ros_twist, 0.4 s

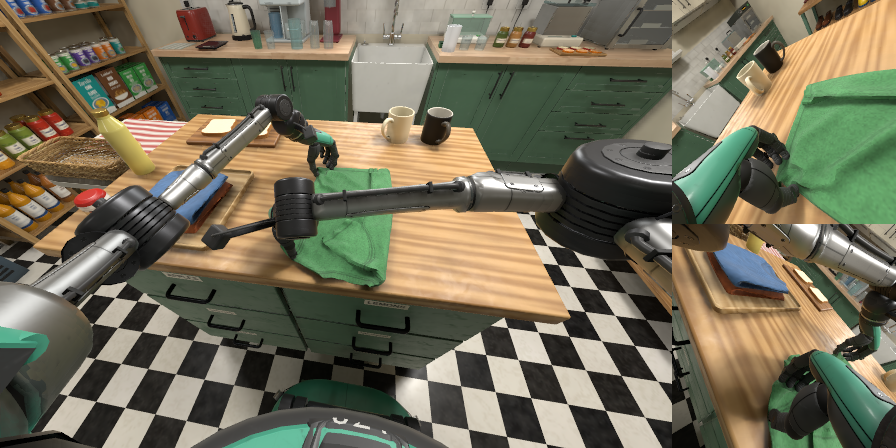R 390 161 919, -1 1 -100, 86 52 0, 39, tips 15 20 124, 21 74 125, 4 74 125, -12 75 122, -27 77 109. L 666 136 919, 0 -1 -100, -75 67 -1, 36, tips 15 -21 125, 21 -72 125, 4 -72 125, -13 -73 121, -28 -74 109. Base. Head 9 43. Camera 128 12 1308, 64 11 -76, 15 -99 -2

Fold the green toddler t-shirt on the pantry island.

right_twist: {linear: {x: 0.001, y: 0.000, z: -0.008}, angular: {x: 0.00, y: 0.00, z: 0.00}}
right_gripper: {position: 0.040}
right_thumb: {thumb_x: 0.000, thumb_y: 0.000, thumb_z: 0.000}
right_index: {index_x: 0.000, index_y: 0.000, index_z: 0.000}
right_middle: {middle_x: 0.000, middle_y: 0.000, middle_z: 0.000}
right_ring: {ring_x: 0.000, ring_y: 0.000, ring_z: 0.000}
right_little: {little_x: 0.000, little_y: 0.000, little_z: 0.000}
left_twist: {linear: {x: 0.001, y: 0.000, z: -0.013}, angular: {x: 0.00, y: 0.00, z: 0.00}}
left_gripper: {position: 0.036}
left_thumb: {thumb_x: 0.000, thumb_y: 0.000, thumb_z: 0.000}
left_index: {index_x: 0.000, index_y: 0.000, index_z: 0.000}
left_middle: {middle_x: 0.000, middle_y: 0.000, middle_z: 0.000}
left_ring: {ring_x: 0.000, ring_y: 0.000, ring_z: 0.000}
left_little: {little_x: 0.000, little_y: 0.000, little_z: 0.000}
cmd_vel: {linear: {x: 0.000, y: 0.000}, angular: {z: 0.000}}
head: {pan: 0.00, tilt: 0.00}
